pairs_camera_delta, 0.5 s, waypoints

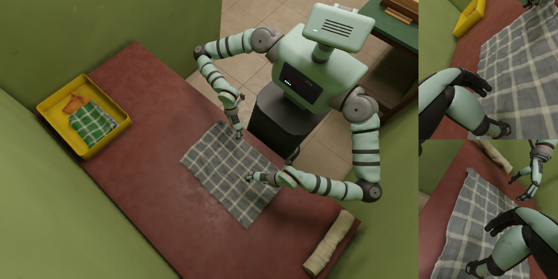R 128 -41 1192, -2 40 92, 38 85 -36, 56, tips 13 5 104, 18 73 105, 3 74 105. L 212 183 1093, -1 41 91, 97 21 -8, 56, tips 13 -5 104, 18 -74 105, 3 -73 105. Base. Camera 1178, 1 -40 -91

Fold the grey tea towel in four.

R: position x=+64 y=+58 z=-37 rotation rx=-0.1 ry=-9.2 rz=-21.7 grip=-1 thumb thumb_x=+0 thumb_y=+0 thumb_z=+0 index index_x=+0 index_y=+0 index_z=+0 middle middle_x=+0 middle_y=+0 middle_z=+0 | L: position x=-153 y=+3 z=-16 rotation rx=-0.2 ry=+10.3 rz=+23.7 grip=-1 thumb thumb_x=+0 thumb_y=+0 thumb_z=+0 index index_x=+0 index_y=+0 index_z=+0 middle middle_x=+0 middle_y=+0 middle_z=+0 | base forward=+0 left=+0 turn_left=+0.0
